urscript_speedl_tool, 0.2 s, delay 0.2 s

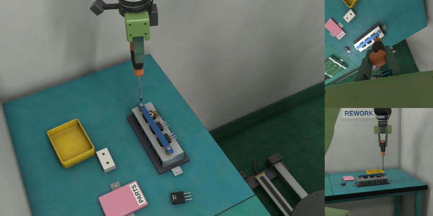R -59 530 610, 0 100 0, -13 0 99, 31. Base. Camera 769, -1 76 65, 100 1 0

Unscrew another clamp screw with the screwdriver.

speedl(in_tool([-0.001, 0.001, 0.004, 0.00, 0.00, 0.00]), a=5)
rq_move(255)
set_base([0.000, 0.000, 0.00])
